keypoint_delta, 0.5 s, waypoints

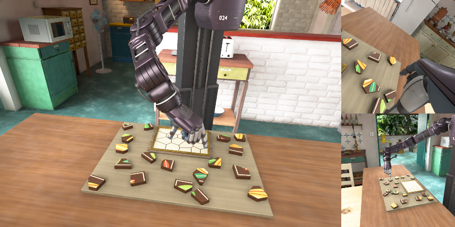R 59 331 456, 1 100 10, 94 3 -35, 61, tips 13 -11 103, 13 89 104, 5 37 63, -8 34 56, -18 33 50. Base. Camera 497, 2 48 88, 100 -4 0

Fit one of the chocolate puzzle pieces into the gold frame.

R427540532501503471496499484t500500500i501500500r500500500l500500500
